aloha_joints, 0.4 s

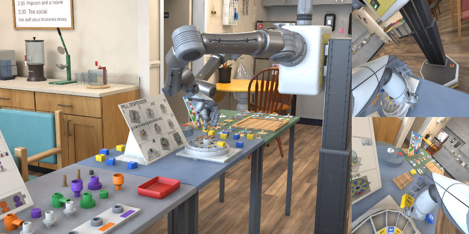R joints 83 28 -104 89 -109 92 -23, 541 -113 113, -1 0 -100, 28 -96 0, 18, tips 14 25 134, 16 71 135, 7 49 68, -11 47 60. L joints 74 70 -101 110 -54 54 80, 406 201 201, 0 0 -100, 66 75 0, 53, tips 13 -16 134, 25 -86 136, 7 -86 136, -11 -86 131. Torso joints 822. Base. Camera -314 1921 600, 44 -88 -20, -89 -45 0
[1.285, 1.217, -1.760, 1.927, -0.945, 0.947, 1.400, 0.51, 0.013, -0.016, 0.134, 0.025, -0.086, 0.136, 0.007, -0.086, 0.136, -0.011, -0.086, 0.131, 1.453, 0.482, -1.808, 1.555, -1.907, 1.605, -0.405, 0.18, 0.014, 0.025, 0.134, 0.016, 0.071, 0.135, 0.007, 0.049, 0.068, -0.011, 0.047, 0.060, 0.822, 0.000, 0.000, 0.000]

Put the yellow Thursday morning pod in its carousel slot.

[1.285, 1.216, -1.760, 1.927, -0.945, 0.947, 1.401, 0.52, 0.013, -0.016, 0.134, 0.025, -0.086, 0.136, 0.007, -0.085, 0.136, -0.011, -0.087, 0.131, 1.535, 0.426, -1.891, 1.673, -2.184, 1.367, -0.771, 0.03, 0.014, 0.037, 0.132, 0.018, 0.060, 0.132, 0.007, 0.049, 0.068, -0.011, 0.047, 0.060, 0.822, 0.000, 0.000, 0.000]
